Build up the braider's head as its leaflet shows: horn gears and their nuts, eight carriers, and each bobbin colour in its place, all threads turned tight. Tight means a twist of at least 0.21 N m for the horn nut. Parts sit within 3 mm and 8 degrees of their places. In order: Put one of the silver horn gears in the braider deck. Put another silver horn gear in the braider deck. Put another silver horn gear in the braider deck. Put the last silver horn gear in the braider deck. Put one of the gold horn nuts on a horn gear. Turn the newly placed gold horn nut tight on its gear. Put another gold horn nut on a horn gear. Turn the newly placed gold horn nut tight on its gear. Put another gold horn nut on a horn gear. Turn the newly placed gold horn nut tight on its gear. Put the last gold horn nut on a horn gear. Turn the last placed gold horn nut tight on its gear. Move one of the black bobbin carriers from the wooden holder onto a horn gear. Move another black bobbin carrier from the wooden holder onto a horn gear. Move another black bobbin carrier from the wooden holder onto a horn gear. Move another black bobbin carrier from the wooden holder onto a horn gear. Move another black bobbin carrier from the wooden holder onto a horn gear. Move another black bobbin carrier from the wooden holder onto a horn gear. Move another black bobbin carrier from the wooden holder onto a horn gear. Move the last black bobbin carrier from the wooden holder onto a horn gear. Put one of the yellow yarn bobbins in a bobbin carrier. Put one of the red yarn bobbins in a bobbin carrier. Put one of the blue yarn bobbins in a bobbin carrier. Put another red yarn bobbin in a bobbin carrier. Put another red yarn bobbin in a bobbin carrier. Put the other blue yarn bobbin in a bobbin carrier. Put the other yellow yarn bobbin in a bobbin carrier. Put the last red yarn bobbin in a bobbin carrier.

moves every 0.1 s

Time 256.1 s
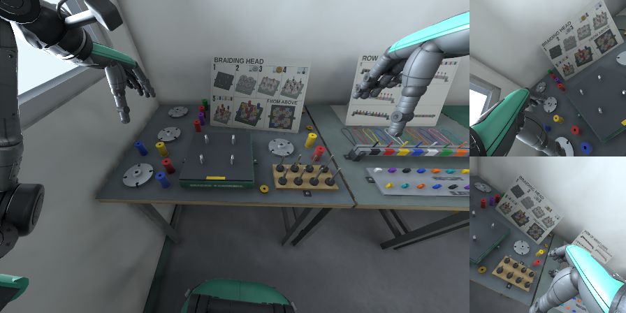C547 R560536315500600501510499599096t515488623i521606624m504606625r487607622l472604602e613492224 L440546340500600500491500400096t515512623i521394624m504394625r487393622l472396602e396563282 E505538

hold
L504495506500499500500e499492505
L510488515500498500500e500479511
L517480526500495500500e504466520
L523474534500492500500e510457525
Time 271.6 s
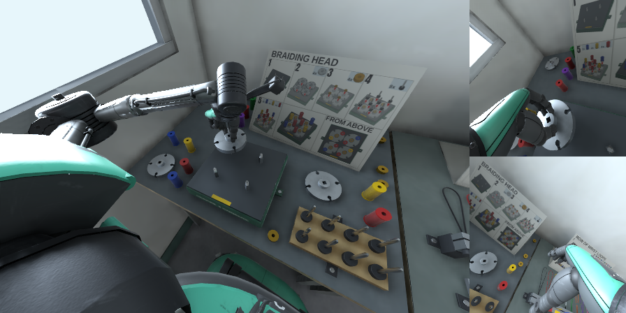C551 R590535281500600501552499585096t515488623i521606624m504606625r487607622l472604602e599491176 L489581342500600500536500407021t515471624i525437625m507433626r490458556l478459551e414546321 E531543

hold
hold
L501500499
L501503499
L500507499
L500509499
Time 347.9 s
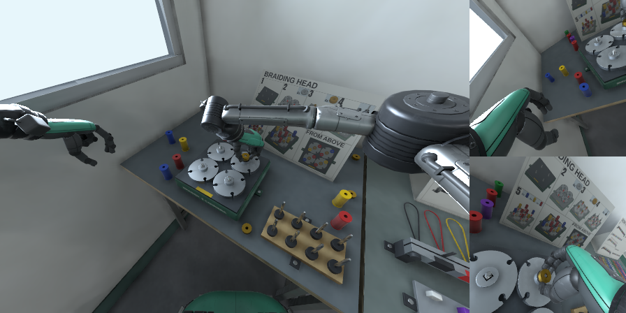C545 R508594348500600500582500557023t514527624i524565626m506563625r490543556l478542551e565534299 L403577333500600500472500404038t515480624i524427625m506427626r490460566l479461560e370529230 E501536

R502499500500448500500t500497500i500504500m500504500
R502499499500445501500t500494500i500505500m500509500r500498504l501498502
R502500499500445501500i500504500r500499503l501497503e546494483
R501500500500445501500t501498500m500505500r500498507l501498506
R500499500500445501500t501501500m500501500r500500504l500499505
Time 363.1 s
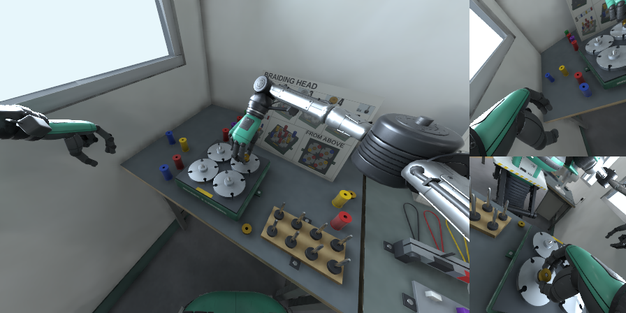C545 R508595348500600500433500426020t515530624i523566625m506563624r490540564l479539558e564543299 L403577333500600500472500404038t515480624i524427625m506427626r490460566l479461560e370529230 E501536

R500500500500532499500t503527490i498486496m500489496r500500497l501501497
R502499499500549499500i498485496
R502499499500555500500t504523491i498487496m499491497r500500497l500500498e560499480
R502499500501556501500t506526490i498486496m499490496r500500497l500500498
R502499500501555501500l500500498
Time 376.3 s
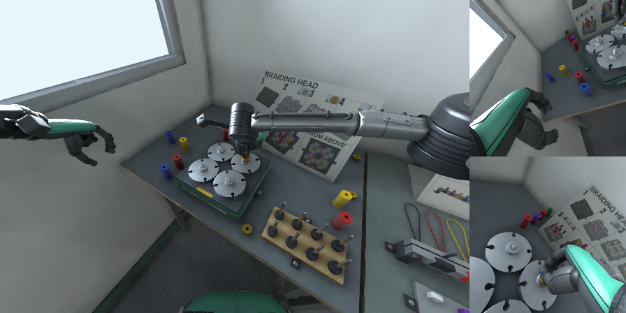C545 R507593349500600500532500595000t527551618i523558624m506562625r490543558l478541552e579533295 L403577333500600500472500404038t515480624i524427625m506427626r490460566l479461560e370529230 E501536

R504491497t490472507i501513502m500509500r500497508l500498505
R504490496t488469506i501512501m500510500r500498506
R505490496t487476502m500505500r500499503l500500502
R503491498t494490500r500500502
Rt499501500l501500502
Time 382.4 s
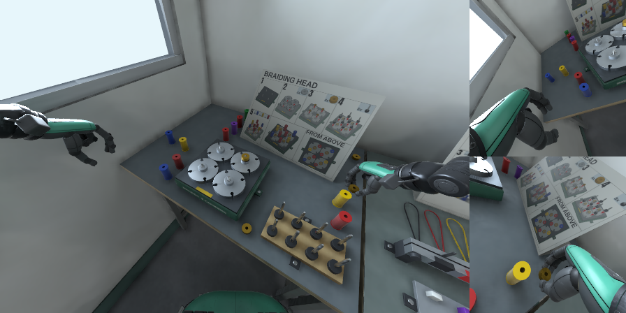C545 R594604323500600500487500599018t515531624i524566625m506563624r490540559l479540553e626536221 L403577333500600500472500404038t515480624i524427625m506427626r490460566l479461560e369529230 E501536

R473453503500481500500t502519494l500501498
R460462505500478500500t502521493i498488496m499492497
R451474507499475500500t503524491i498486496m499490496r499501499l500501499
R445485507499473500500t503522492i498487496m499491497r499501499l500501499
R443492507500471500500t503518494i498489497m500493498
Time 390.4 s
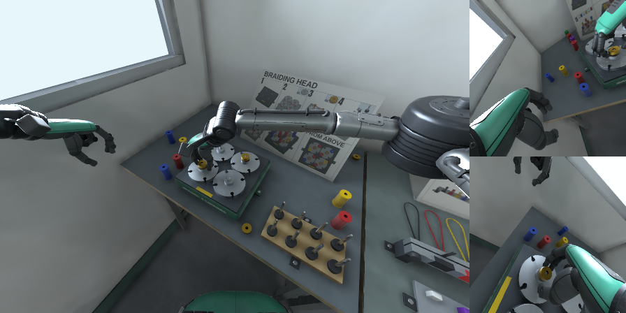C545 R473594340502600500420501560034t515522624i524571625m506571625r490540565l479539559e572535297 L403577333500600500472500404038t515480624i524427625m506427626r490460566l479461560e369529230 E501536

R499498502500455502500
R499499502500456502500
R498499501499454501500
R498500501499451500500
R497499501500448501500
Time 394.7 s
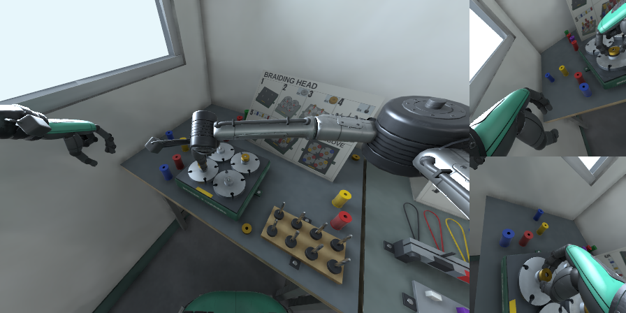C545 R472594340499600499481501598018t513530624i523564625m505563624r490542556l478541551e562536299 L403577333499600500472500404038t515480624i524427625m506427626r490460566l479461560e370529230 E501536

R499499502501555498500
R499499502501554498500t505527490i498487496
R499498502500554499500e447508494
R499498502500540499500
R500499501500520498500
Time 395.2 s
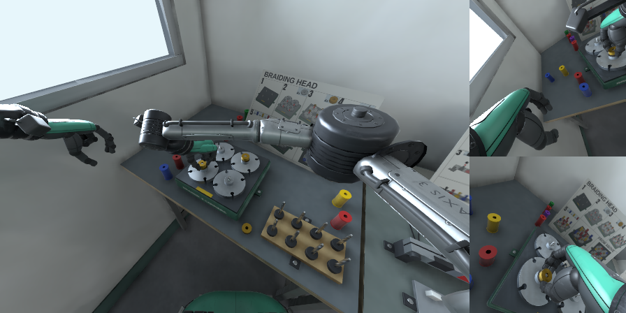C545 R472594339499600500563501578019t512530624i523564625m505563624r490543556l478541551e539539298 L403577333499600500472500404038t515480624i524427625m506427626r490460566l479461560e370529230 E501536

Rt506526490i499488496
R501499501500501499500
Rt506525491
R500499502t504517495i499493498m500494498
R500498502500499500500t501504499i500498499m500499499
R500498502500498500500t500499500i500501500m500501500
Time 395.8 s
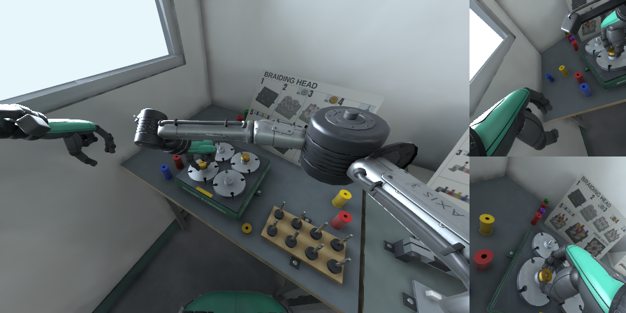C545 R472594339499600500566500575020t513529624i523565625m505564624r490543556l478541551e538539298 L403577333500600500472500404038t515480624i524427625m506427626r490460566l479461560e370529230 E501536

R500499502500497499500t500499500i500501500m500501500
R500499501500491499500t500499500i500502500m500502500
R500499500500474500500t501499499i500503500m500503500
R501499500500457500500t501495499i500506500m500506500r500499502l500499502e541491506
R502500500499448500500t502495500i500504501m501506501r500497503l500499504
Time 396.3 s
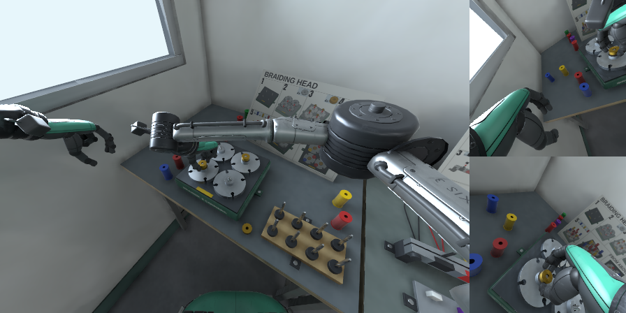C545 R472594340500600500538500592027t513526624i523568625m505568624r490542556l478541551e546538299 L403577333500600500472500404038t515480624i524427625m506427626r490460566l479461560e370529230 E501536

R502500500499447500500m501504501r500498506l500499503e549492501
R501500499500447501500r500499504l501499505
R500500499500447501500
R501500499500446501500i500501500r500500502l501499504e536501495
R501500500500447501500r500500502l500500502
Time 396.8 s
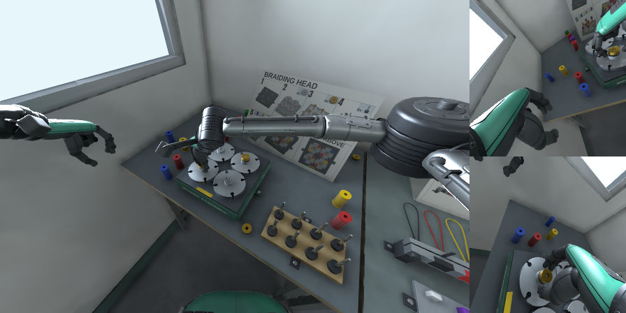C545 R472594340501600500449501586035t514522624i523571626m506572625r490540562l479539558e567536299 L403577333500600500472500404038t515480624i524427625m506427626r490460566l479461560e370529230 E501536

R501499501500451501500r500500502e518499496
R500499501499454501500r500500502l500500501
R500499501499456501500r500500502
R500500501499456501500r500500502
R500499501500454501500
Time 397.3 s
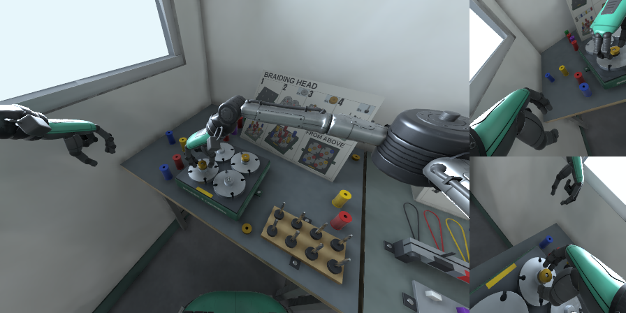C545 R472594340501600500403501523035t514522624i523571626m506572625r490540565l478539560e570540298 L403577333500600500472500404038t515480624i524427625m506427626r490460566l479461560e370529230 E501536

R500500501500451501500
R499500500500448501500e457509504
R499500500500447501500
R499498500500455501500
R499499499500475500500
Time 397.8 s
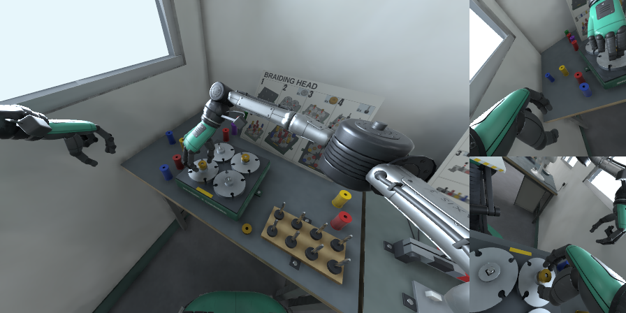C545 R472594340499600500421499439035t514522624i523572626m506572625r490540566l479539560e550545299 L403577334499600500472500404038t515480624i524427625m506427626r490460566l479461560e370529230 E501536

hold
R501500500500499499500
hold
hold
Rt501502500i500497500m500498500
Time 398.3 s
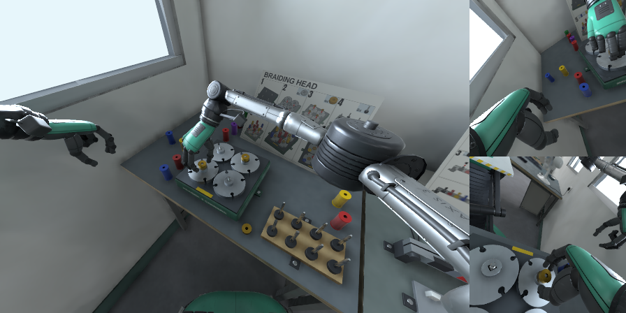C545 R472594340500600499423499437035t514522624i523571626m506572625r490540566l479539560e546545299 L403577334500600500472500404038t515480624i524427625m506427626r490460566l479461560e370529230 E501536

Rt501507500i500492500m500492500
Rt501506500i500497500m500495500
Rt501507499i500496499m500497499r500500499l500500499
Rt501516496i499492498m499493497r500500497l500500497
Rt502526491i499487496m499489495l501500497
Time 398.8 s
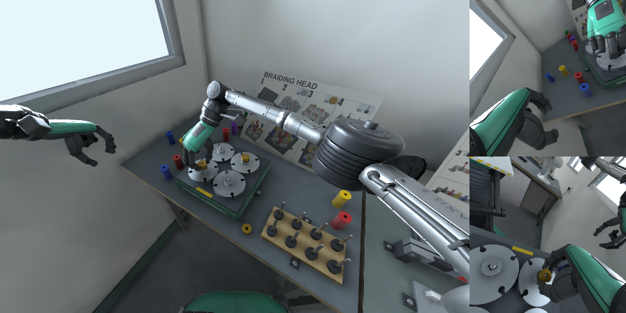C545 R472594340500600500423500437022t516528624i523565625m506565624r490540565l478539558e546545299 L403577334500600500472500404038t515480624i524427625m506427626r490460566l479461560e370529230 E501536

R500500499500502500500t502523492r500500497
R500500500501519499500t502523491r500500497l501501498
R500500500501538499500t502525490i498489496m500490496l501501498e548501501
R501500499500551500500r500500497l500500498
R501500499500553501500r500500497l500500498
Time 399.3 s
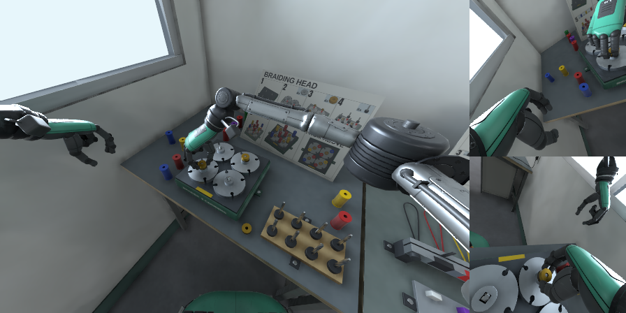C545 R472594340501600500401501484019t515530623i524564625m506564624r490540560l479540555e561544299 L403577333500600500472500404038t515480624i524427625m506427626r490460566l479461560e369529230 E501536

R500500499500551501500i498488496l500500498e537482496
R500500499500548500500
R500500499500545500500t503524491r500501498l500501498
R499500499499544500500e504496499
R499500500500544500500e497511500
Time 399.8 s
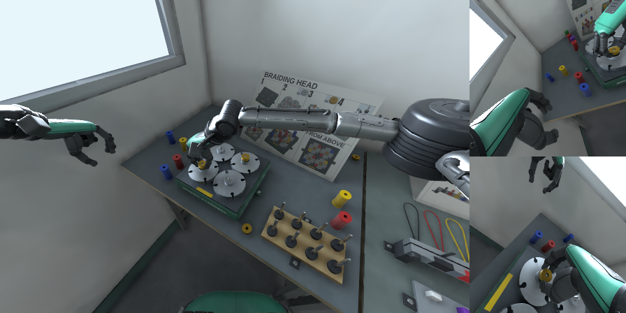C545 R472594340500600500420500560019t514530623i524563624m506564624r490541557l478541552e572536297 L403577334500600500472500404038t515480624i524427625m506427626r490460566l479461560e370529230 E501536

R500500500500548500500t505524491r499501499l500501499
R500500501500552499500
R499500501500554499500
R499500501500555499500r500502499e458501505
R500499501500555499500
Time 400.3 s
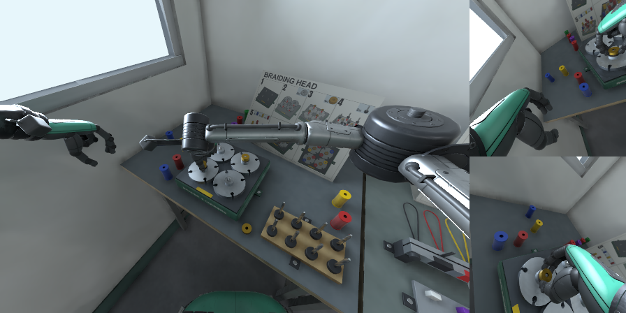C545 R472594340499600500486500599019t515530623i524563625m506564624r490542556l478542551e561540300 L403577334499600500472500404038t515480624i524427625m506427626r490460566l479461560e370529231 E501536

R500499502500555499500e448498501
R500499502500555498500
R500499501500552498500
R500499501499535499500e465504494
hold
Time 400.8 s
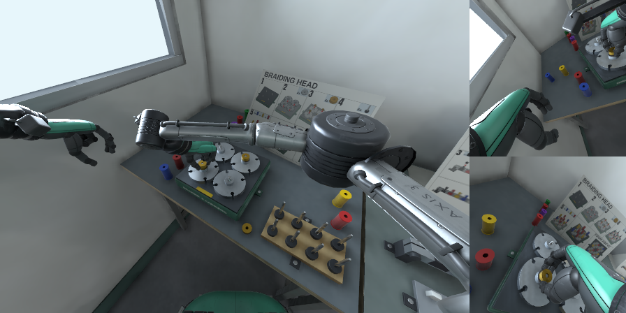C545 R472594340499600500565500576019t514530623i524563624m506564624r490543556l478542551e539541298 L403577333500600500472500404038t515480624i524427625m506427626r490460566l479461560e370529230 E501536

R501499500
Rt506526490
hold
Rt503513496i499495498m500495498
R501499501500499499500t499500500i500499500m500499500
R501499501500498499500t500499500i500501500m500501500
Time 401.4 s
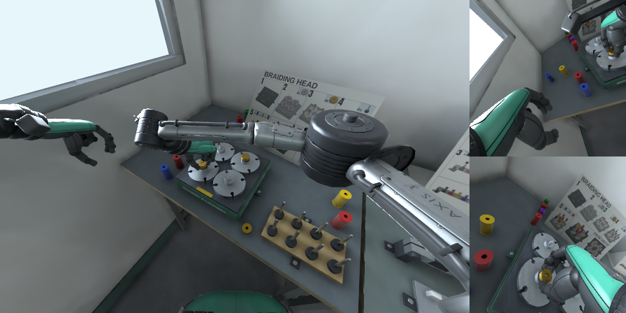C545 R472594340500600501566500575020t514529624i524563624m506564624r490543556l478542551e538541298 L403577333500600500472500404038t515480624i524427625m506427626r490460566l479461560e370529230 E501536

R501500500499497500500t500499500i500502500m500502500
R500500500499487500500t500500499i500503500m500503500
R501500500499468500500t500499500i500503500m500503500
R501500500500454500500t501495500i500505500m500504500r500498504l500499503e543491506
R502500499499448500500t501495501i500504501m500503501r500499504
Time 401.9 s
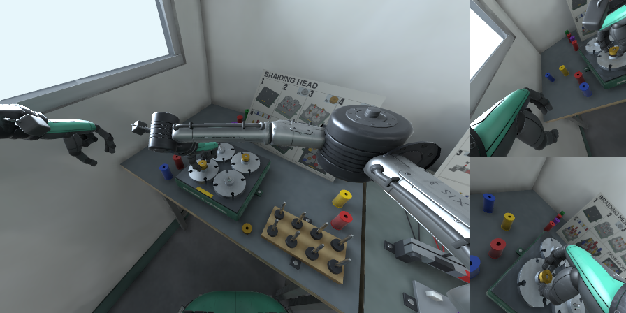C545 R472594340500600500541500591027t514525624i524566624m506568624r490543556l478542551e548539300 L403577333500600500472500404038t515480624i524427625m506427626r490460566l479461560e370529230 E501536

R501500499499447500500i500504501m500503501r500498507l501498506
R501499499500447501500t501499501l500499503e546497497
R500499499500447501500r500500504l500500503
R501499500500446501500t500501500r500500502l500500502
R501500500499448501500r500500502
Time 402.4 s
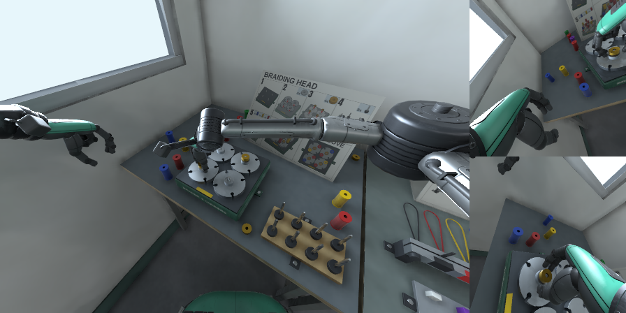C545 R472594340501600500445501584034t515522625i524571625m506571625r490541564l478540557e568538298 L403577334500600500472500404038t515480624i524427625m506427626r490460566l479461560e370529230 E501536

R501499501499451501500e515500497
R500499501499453501500r500500502l501500501
R500499501500454501500
R499499501500454502500
R500500500499452501500l500499501e475517503
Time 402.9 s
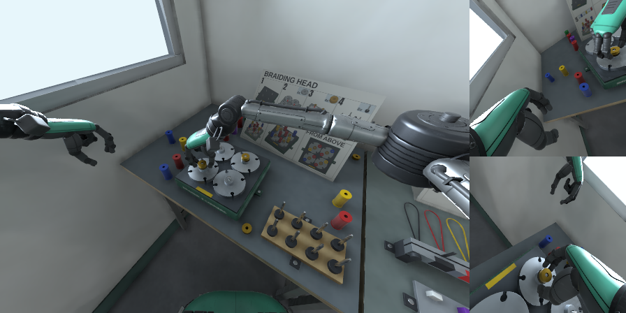C545 R472594340501600501403501525034t515522624i524571625m506571625r490541566l479540559e570542297 L403577333500600500472500404038t515480624i524427625m506427626r490460566l479461560e370529230 E501536

R499500500499449501500
R499499500500447501500
R499500499500449501500
R499499499500465500500
R499500499500484500500
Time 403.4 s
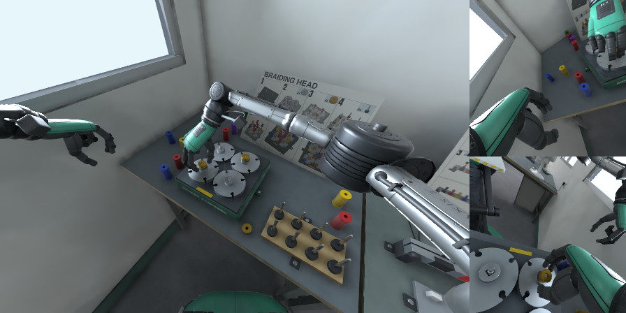C545 R472594339499600500420499440034t515522624i524571625m506571625r490541566l478539560e549546299 L403577333500600500472500404038t515480624i524427625m506427626r490460566l479461560e370529230 E501536

hold
hold
R501499500
Rt500505500i500495500m500495500
Rt500511500m500490500
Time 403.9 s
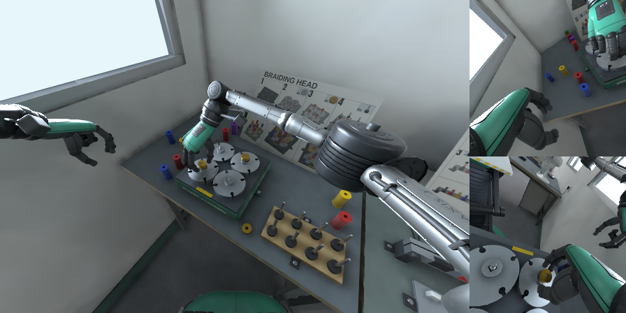C545 R472594339500600500422500438032t515523624i524570625m506570625r490541566l478539560e547545299 L403577333500600500472500404038t515480624i524427625m506427626r490460566l479461560e370529230 E501536

Rt500505500i500494500m500495500
Rt500505500i500494500m500495500
Rt500504499i499498500m500498499
Rt501515496i499494498m500492497r500500498l500501498
R500500500t502521493i498492497m500490496r500500497l501500497
Rt502518494m500491496l501501497
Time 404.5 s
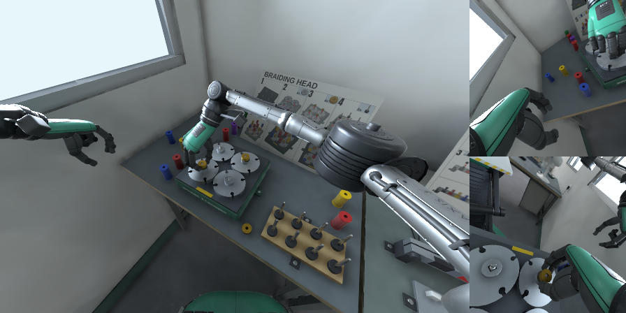C545 R472594340500600500422500438020t515530624i524564625m506564625r490541565l478539558e547545299 L403577333500600500472500404038t515480624i524427625m506427626r490460566l479461560e370529230 E501536

R500499500500509500500m500491497r500500497l501501497e512498501
R500499500500529499500r500500497
R501499500500546499500i499492498l500500498
R501499499500553500500r500500497l500500498e553494497
R501499499500552501500t501519494i498490497m500490496l500500498
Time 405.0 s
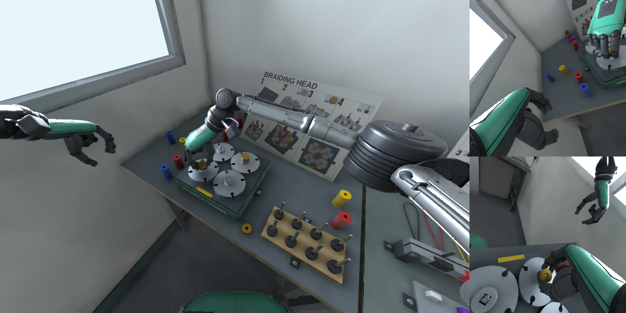C545 R472594340501600500401501485019t515530624i524564625m506563625r490541561l479540554e563545298 L403577333500600500472500404038t515480624i524427625m506427626r490460566l479461560e369529230 E501536

R501499499500549501500t502521493i498489497m500489496r500501497l500501498
R501500499500546500500t502523492i498489496m499488495r500501497l500501498
R500500499500545499500t503523492m499488495e509493498
R500499500500546499500t503522493i498490497r500501498l500501498e499506500
R500499500500549500500t504521493
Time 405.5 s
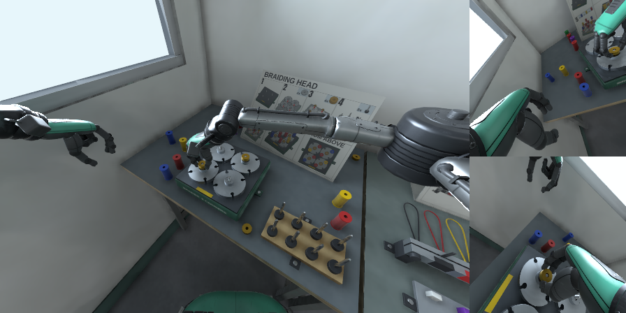C545 R472594339500600499417501555018t514530624i524564625m505563625r490542557l478541552e572540297 L403577333500600500472500404038t515480624i524427625m506427626r490460566l479461560e370529230 E501536

R500499500501552499500
R500499500501554499500t504520493m500489495r499501499
R500499501501555498500t503520494m500489496
R500499501500555498500t502519494m500490496e453500504
R500499501500555498500e449496501
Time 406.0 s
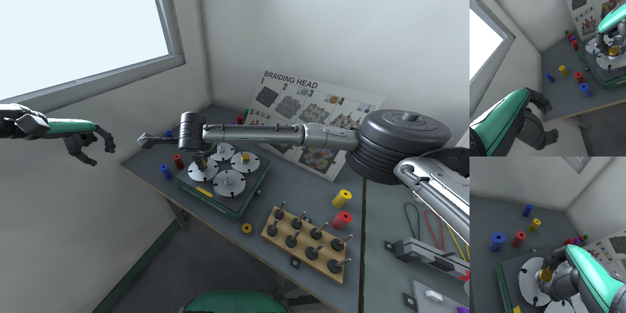C545 R472594339499600499501501600019t515530624i524564625m505563625r490543556l478542550e557541299 L403577333499600500472500404038t515480624i524427625m506427626r490460566l479461560e370529230 E501536

R500499501501554498500i498491497
R500499501501554498500t502519494m500491496e448503493
R501499500500540498500i498492498
R501499500500520499500
Rt503518495i498493498
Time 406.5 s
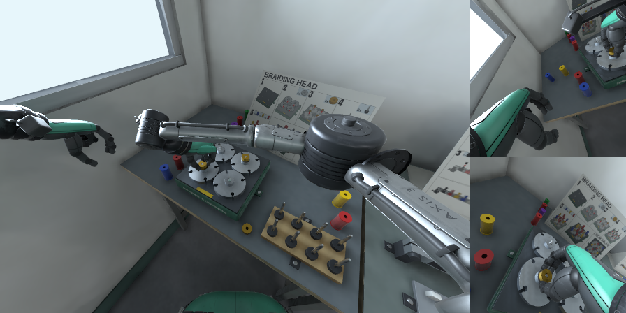C545 R472594340500600500567500575019t514530624i524564625m505563625r490543556l478542550e538542298 L403577334500600500472500404038t515480624i524427625m506427626r490460566l479461560e370529230 E501536

Rt503513496i499495498m501494497
Rm501494498
Rt501509498i499496499m500496499
R500499500500499499500t500502500i500499500m499499500
R500499500500498500500t499500500i500501500m499500500
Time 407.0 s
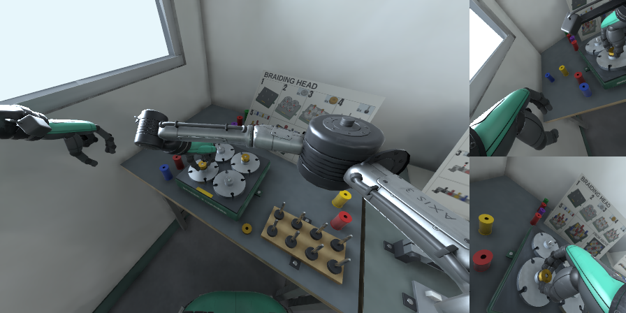C545 R472594340500600500567500574021t515528625i524564625m506563626r490543556l478542550e538542298 L403577334500600500472500404038t515480624i524427625m506427626r490460566l479461560e370529230 E501536

R500499500500497500500t500499500i500501500m500501500
R501499500500491500500t500499500i500502500m500502500
R500499500500474500500t500498499i500503500m500503499
R500500500500457500500t500494499i500506500m500507499r500499502l500499501e541492506
R501500500500448500500t500495500r500498506l501498505
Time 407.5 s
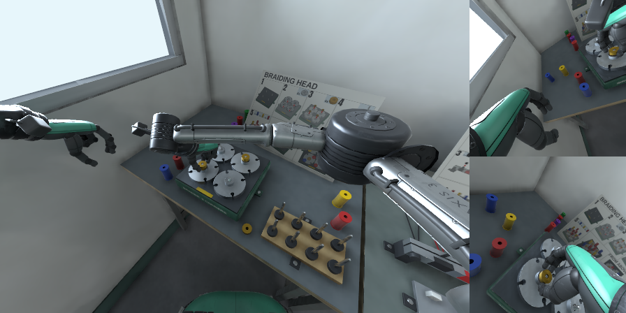C545 R472594340501600500530499595031t515524624i524570625m505569625r490542557l478541551e546541299 L403577334500600500472500404038t515480624i524427625m506427626r490460566l479461560e370529230 E501536

R502500499499447500500t500497500m501504500r500499504l500498504
R501500499499447501500r501497504l501498506e547496499
R500500499499447501500r500499505
R500500500500447501500l501500504
R500499500500447501500l500500502
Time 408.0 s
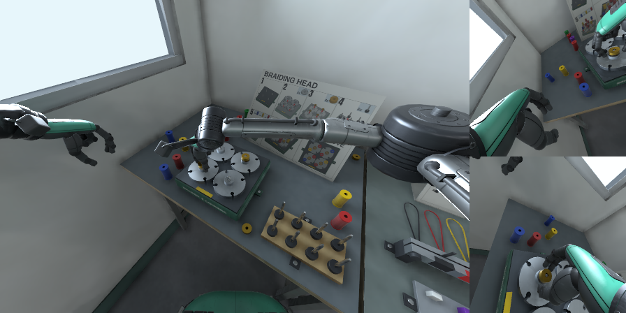C545 R472594340502600500443501582035t515522624i524572625m506571625r490540565l479539558e567539298 L403577333500600500472500404038t515480624i524427625m506427626r490460566l479461560e370529230 E501536

R501499499499450502500r500500502e518499496
R500499500499452502500r500500501l500500501
R500499501500454502500
R500500501500454501500
R500500501499452501500
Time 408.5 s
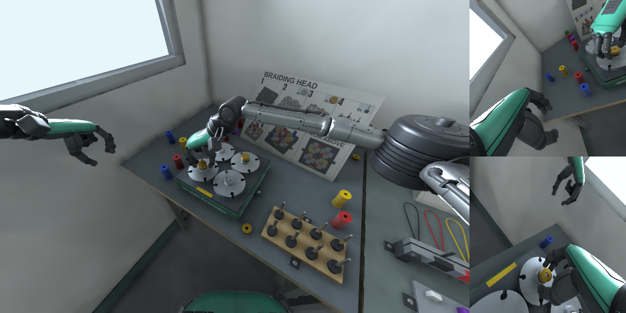C545 R473594340501600501401501514035t515522624i524572625m506571625r490540566l478539560e571543297 L403577333500600500472500404038t515480624i524427625m506427626r490460566l479461560e370529230 E501536

R499500500499449501500e466512504
R499500499500448501500
R499499500501447501500
R499499499500459500500
R499499499500479500500
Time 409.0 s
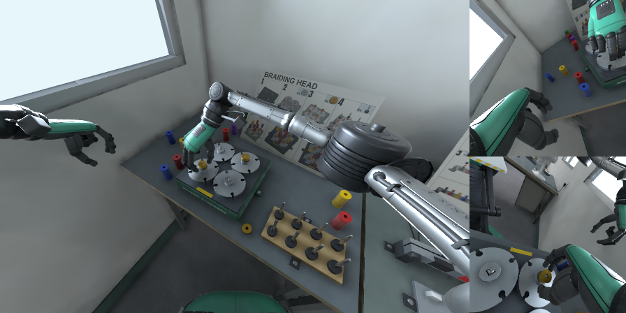C545 R472594339500600500421500439035t515522624i524572625m506571625r490540566l478539560e550546299 L403577333500600500472500404038t515480624i524427625m506427626r490460566l479461560e370529230 E501536

hold
hold
hold
Rt500503500i500497500m500498500
Rt500509500i500491500m500492500
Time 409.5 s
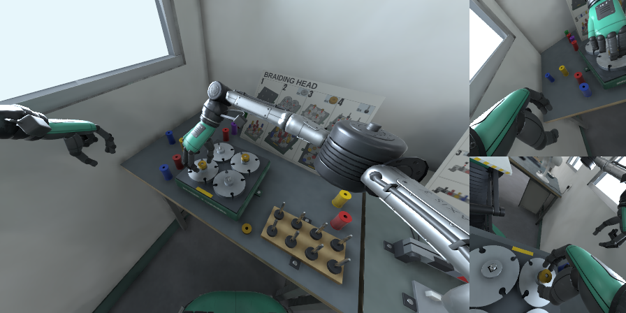C545 R472594339500600500421500438032t515523624i524570625m506570625r490540566l478539560e548546299 L403577333500600500472500404038t515480624i524427625m506427626r490460566l479461560e370529230 E501536

Rt501503500i500498500m500499500
Rt501512497i499494498m500495498r500501498l501500498
Rt500499500i500496500m500497500r500501500l501500500
Ri500496500m500497501r500500501
Rt500499500i500501500m500502501l500500501
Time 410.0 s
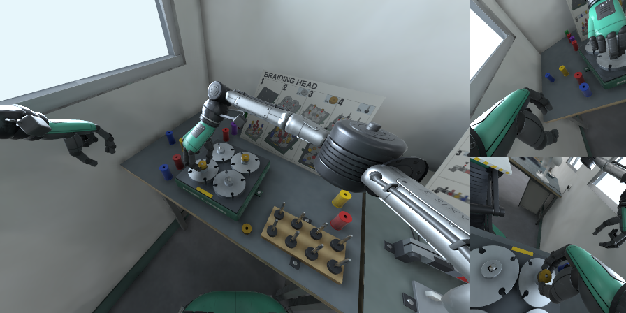C545 R472594339500600500421500438023t515526624i524564626m506565625r490540566l479539559e548546299 L403577333500600500472500404038t515480624i524427625m506427626r490460566l479461560e370529230 E501536

Rt502513497i499497499m500498499r500500499l500500499
Rt503525492i498492497m500492496r500500497l500500497
Rt503529490i498488496m499488495
R500500499500504500500t503526490i498487495r500500497l501500497
R500500499500522499500t503526490i498485495m499488495r500500497e528501501
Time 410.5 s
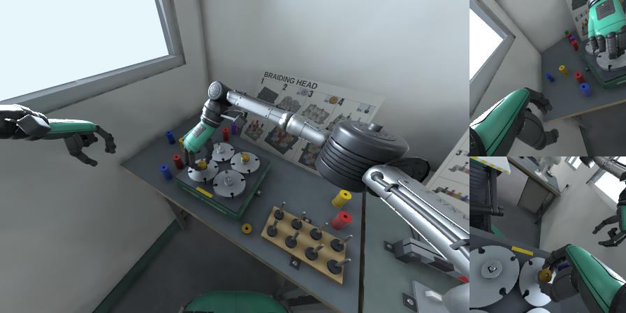C545 R472595340500600500419500442019t514530624i523564625m505563624r490540562l479539556e548546299 L403577333500600500472500404038t515480624i524427625m506427626r490460566l479461560e370529230 E501536

R500500500500541499500t504527490l501501498
R501500500500552500500m500489496r500500497l500500498
R501500500500553501500l500500498e547490496
R500500500500550501500
R500500500500547501500t504526490r500501497l500501498
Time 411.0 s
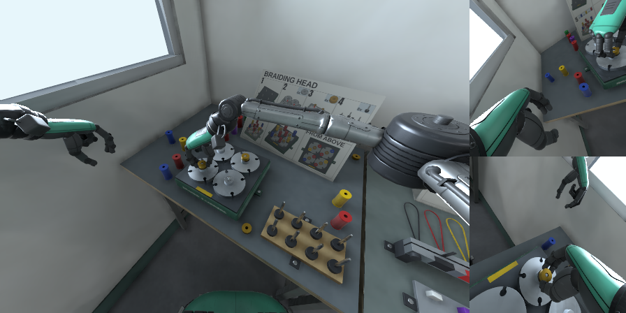C545 R472594340501600500403501522018t514531624i523564625m505563624r490540559l479540553e569542298 L403577333500600500472500404038t515480624i524427625m506427626r490460566l479461560e370529230 E501536

R500500499500546500500e511484498
R500500500500547500500t503525491i498486496m500490496
R500500500500548500500
R500500500500551500500t503524491r500501499l500501499
R500500501500553499500t504523491m500490496
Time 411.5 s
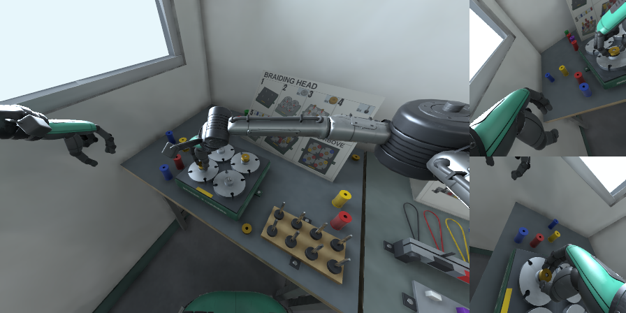C545 R472594340500600500451500587018t514531624i523565625m506563624r490541557l478541551e569537298 L403577334500600500472500404038t515480624i524427625m506427626r490460566l479461560e370529231 E501536

R500500501500555499500t503522492i498487496m500491496r499502499e462499506
R500500501500555499500
R500500501500555499500
R500500501500555499500e448505498
R500500501500555499500
